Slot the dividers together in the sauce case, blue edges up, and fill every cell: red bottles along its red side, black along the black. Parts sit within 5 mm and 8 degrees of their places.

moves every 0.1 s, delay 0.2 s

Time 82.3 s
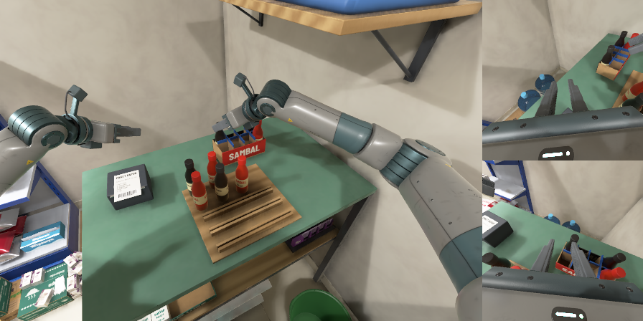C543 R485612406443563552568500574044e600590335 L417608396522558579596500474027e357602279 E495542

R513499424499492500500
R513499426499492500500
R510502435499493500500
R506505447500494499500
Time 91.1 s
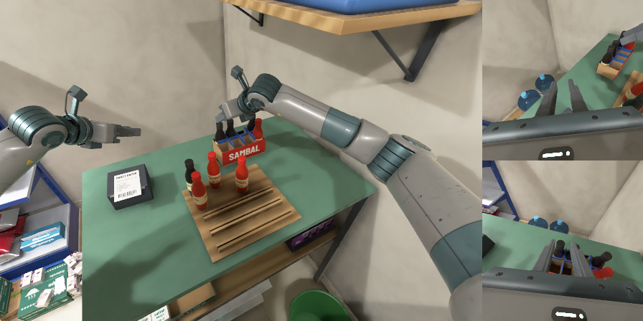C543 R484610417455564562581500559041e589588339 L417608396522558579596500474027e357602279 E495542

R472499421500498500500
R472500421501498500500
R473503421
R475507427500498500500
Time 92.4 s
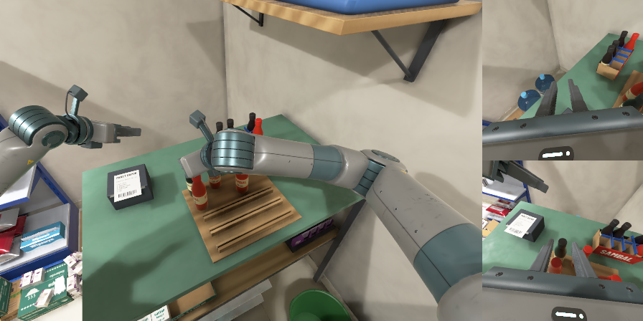C543 R466613369452563561579500561044e578597339 L417608397522558579596500474027e357602280 E495542

R491521513501499501500
R489523515
R488523516
R489520515
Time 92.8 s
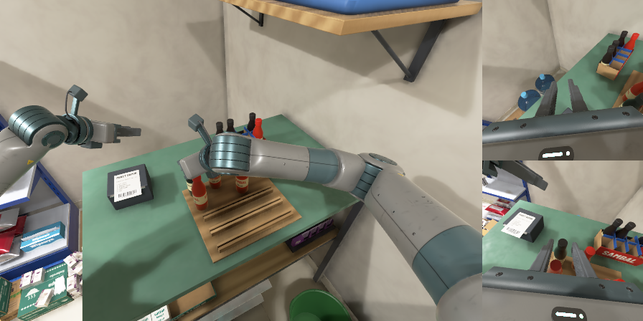C543 R463619373452563561578500562044e577600338 L417608397522558579596500474027e357602280 E495542

R490517513
R492513511
R495508507
R498504503500500500460
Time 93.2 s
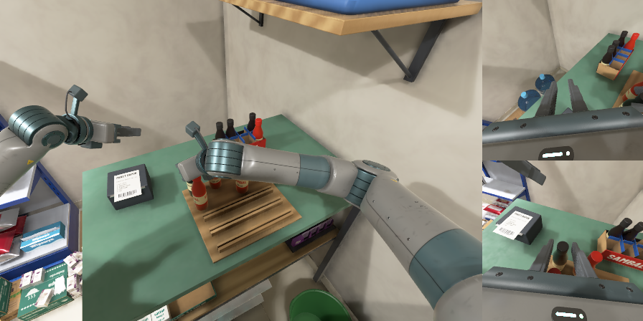C543 R460625378451562561578500562044e575603336 L417608397522558579596500474027e357602280 E495542

R500501501500500500460
R501499499500500500464
R501499499
R501497499
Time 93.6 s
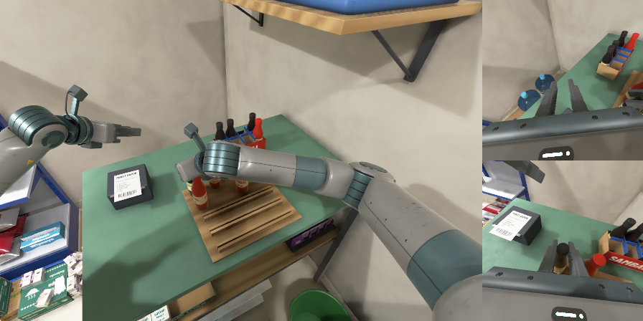C543 R459626379452562561578500562025e574604336 L417608397522558579596500474027e357602280 E495542

R501489502
R502480508500501500500e499484507
R505472525500502500500
R510470542500504500500
R519469555500505500500
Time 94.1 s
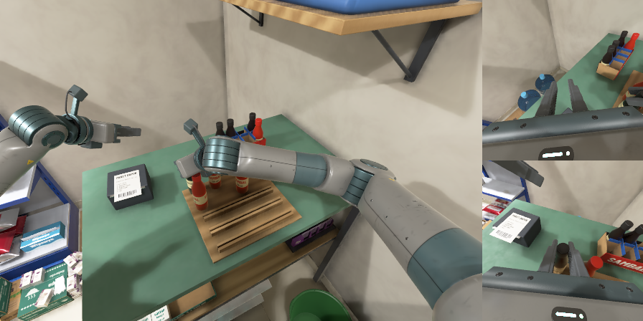C543 R459622381452563562579500562025e574600338 L417608397522558579596500474027e357602280 E495542

R528467559500506501500
R539466556501506501500
R548465550501506501500
R556468543501506500500e533477500
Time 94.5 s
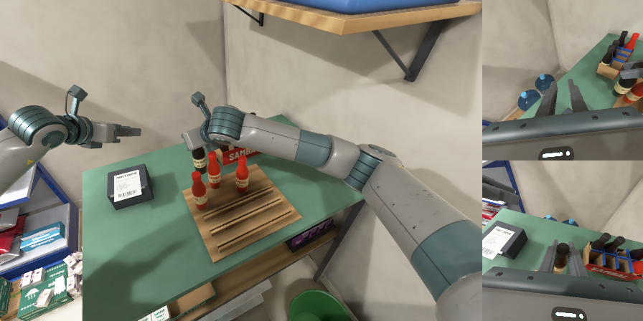C543 R468611401456563564583500556025e577592340 L417608396522558579596500474027e357602279 E495542

R561470539501505500500e536478498
R563477538500505500500e538482495
R563483540500505500500e534486494
R557491547500504500500e525489495
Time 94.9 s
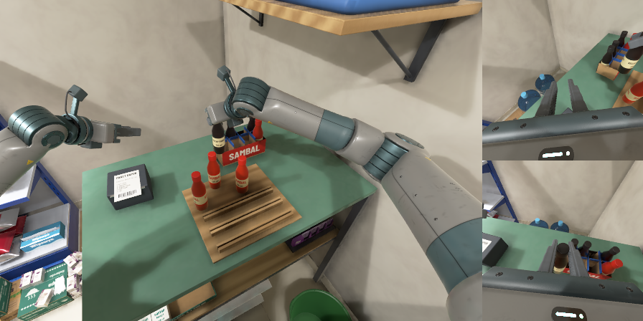C543 R484603413459562567585500552025e588585340 L417608396522558579596500474027e357602279 E495542

R548496554501504500500
R529499559501503500500
R513501559
R499501548
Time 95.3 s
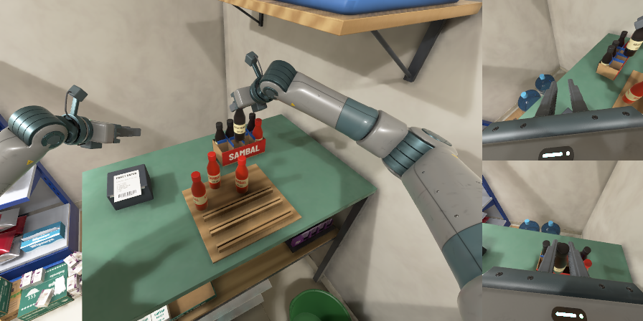C543 R500601430462562568587500548025e594582339 L416608396522558579596500474027e357602279 E495542

R494501534
R495499518
R497498507
hold
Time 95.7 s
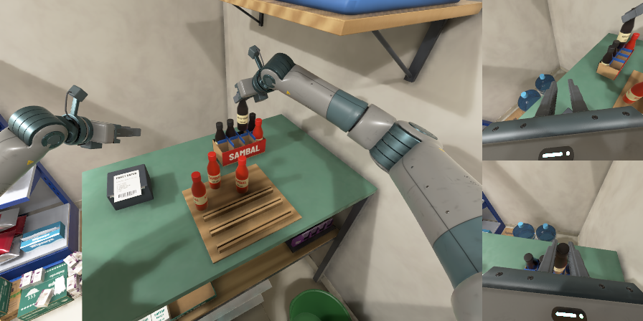C543 R500602444463562569588500548025e587580341 L417608396522558579596500474027e357602279 E495542

hold
hold
hold
R500503498499500500500
R500508497
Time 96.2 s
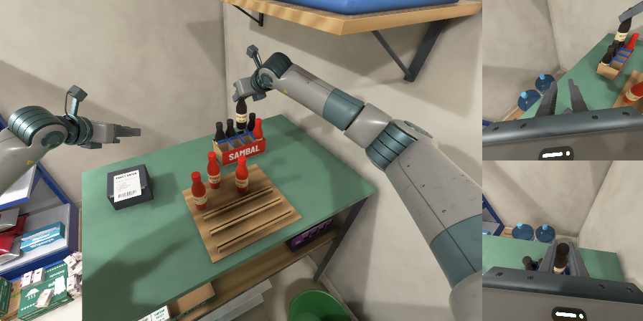C543 R499602444463562569588500548025e586580341 L417608396522558579596500474027e357602279 E495542

R500512497
R501513497
R501514498
R501516498
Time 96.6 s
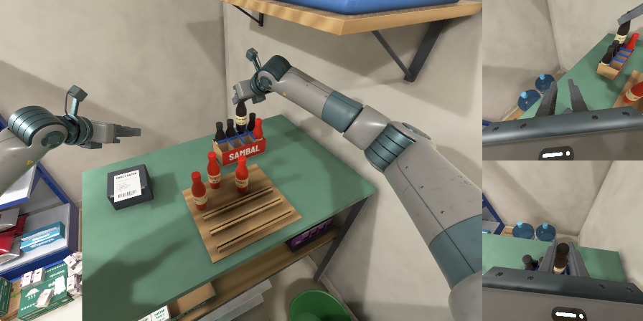C543 R499606444463563568588500548025e586581341 L417608396522558579596500474027e357602279 E495542

R501520498
R501524498
R501528499
R501530499
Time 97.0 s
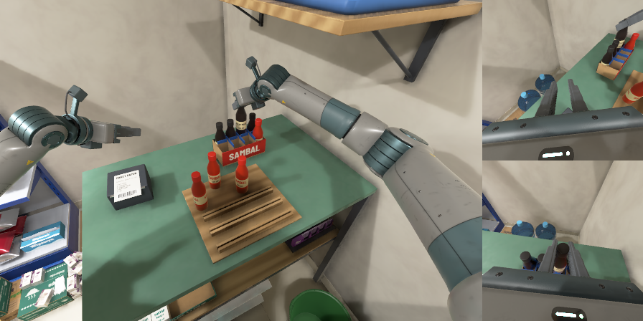C543 R499613444463563568588500548025e586585340 L417608396522558579596500474027e357602279 E495542

R501531499
R501529498
R501524498
R501518498
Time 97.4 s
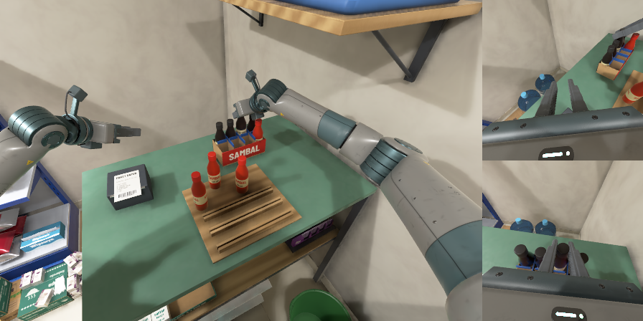C543 R499622444463563568588500548025e585591339 L417608396522558579596500474027e357602279 E495542

R501510498
hold
hold
hold
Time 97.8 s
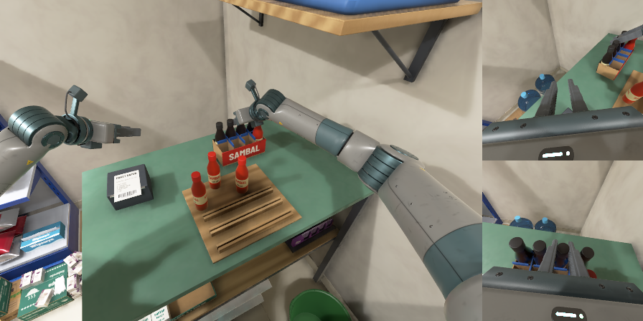C543 R499627444463563568588500548025e585593338 L417608396522558579596500474027e357602279 E495542

hold
R502500499500501500510
R502500499500501500509
hold
hold
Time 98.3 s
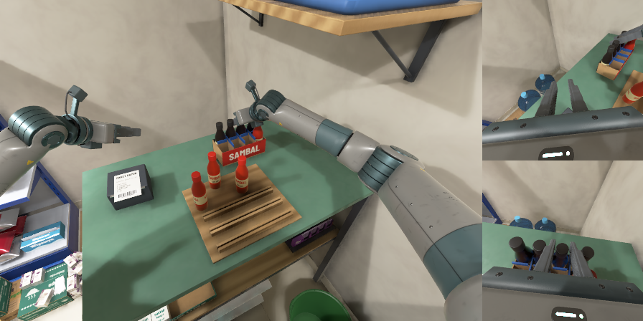C543 R499627444463563569588500547034e585594338 L417608396522558579596500474027e357602279 E495542

R501497499
R502489497
R503478495
R504464492e507479505
R504455488e509476505
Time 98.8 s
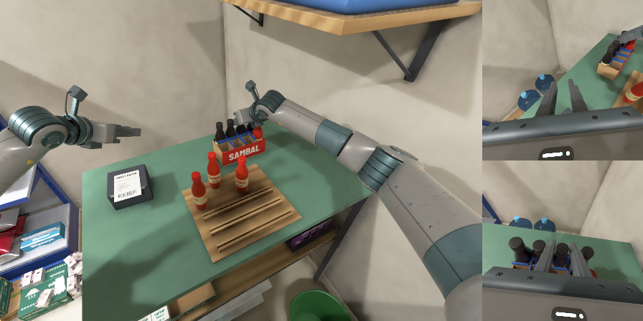C543 R499625443464563569588500547034e586593338 L417608396522558579596500474027e357602279 E495542

R502455478500499500500
R498462466499498500504
R492475449499495500500
R486487435499493500506
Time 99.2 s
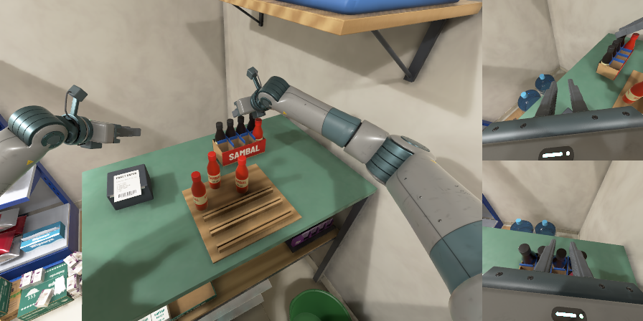C543 R500613439463563569588500547034e590586339 L417608396522558579596500474027e357602279 E495542

R482495425500489500500
R479498421500487499503
R479498419499485499500e520505491
R480500419499484499500e518504492
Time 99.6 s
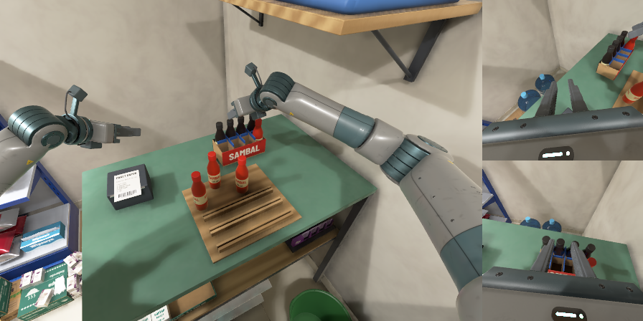C543 R494608416457563565583500556044e597588336 L417608396522558579596500474027e357602279 E495542

R480503419498485500500e515506492
R481508422499487500500e509510493
R481512435499490500500
R483515451499493500500
